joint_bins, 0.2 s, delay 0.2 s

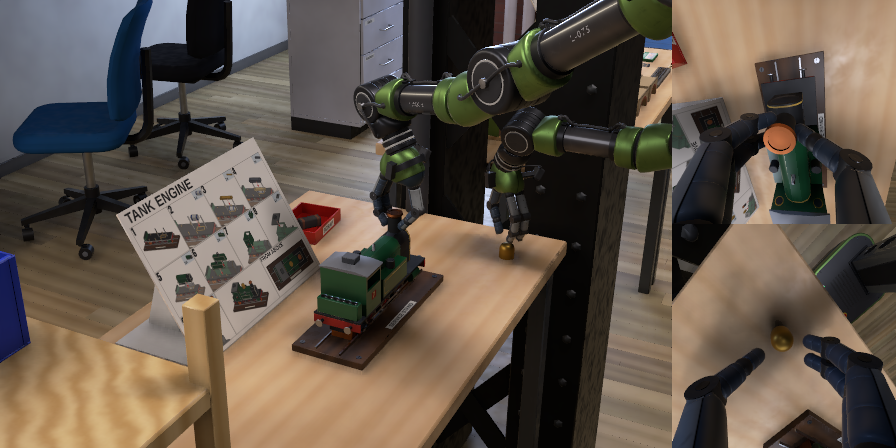R joints 8 -2 90 -18 -60 -145, 473 -299 910, -11 8 -99, -78 62 14, 42, tips 0 -30 146, 12 29 147, -12 29 147. L joints -26 49 28 7 -108 13, 612 -52 1007, 14 -4 -99, -96 23 -14, 17, tips 0 18 144, 12 -16 146, -12 -16 146. Torso joints 830. Base. Camera -82 1416 1756, 44 -79 -42, -88 -48 -2

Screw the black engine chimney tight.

128 128 128 128 128 128 83 128 128 128 128 128 128 128 128 128 123 116 150 89 140 47 4 128 128 128 128 128 128 128 128 128 128 128 128 128
